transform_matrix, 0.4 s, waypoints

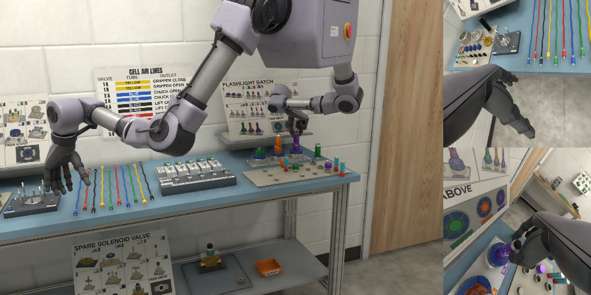R 291 -543 985, 0 0 -100, -48 -87 -1, 13, tips 14 28 124, 22 66 126, 5 44 63, -12 42 57, -28 39 52. L 492 451 1021, -37 -5 -93, -93 -7 37, 96, tips 15 12 123, 26 -105 124, 5 -106 125, -16 -106 122, -40 -102 103. Base. Camera -441 945 1402, 60 -75 -28, -79 -61 -3
right matrix: 0.875 -0.484 0.003 0.291 -0.484 -0.875 0.005 -0.543 0.000 -0.005 -1.000 0.985; gripper: 0.013; thumb: 0.014 0.028 0.124; index: 0.022 0.066 0.126; middle: 0.005 0.044 0.063; ring: -0.012 0.042 0.057; little: -0.028 0.039 0.052
left matrix: 0.086 -0.926 -0.367 0.492 -0.996 -0.074 -0.047 0.451 0.017 0.369 -0.929 1.021; gripper: 0.096; thumb: 0.015 0.012 0.123; index: 0.026 -0.105 0.124; middle: 0.005 -0.106 0.125; ring: -0.016 -0.106 0.122; little: -0.040 -0.102 0.103
base: 0.000 0.000 0.000

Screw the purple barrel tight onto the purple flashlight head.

right matrix: 1.000 -0.008 0.002 0.290 -0.008 -1.000 0.004 -0.545 0.002 -0.004 -1.000 0.985; gripper: 0.021; thumb: 0.014 0.022 0.124; index: 0.022 0.072 0.126; middle: 0.005 0.044 0.068; ring: -0.012 0.041 0.060; little: -0.027 0.039 0.055
left matrix: 0.084 -0.928 -0.363 0.492 -0.996 -0.073 -0.045 0.451 0.016 0.365 -0.931 1.021
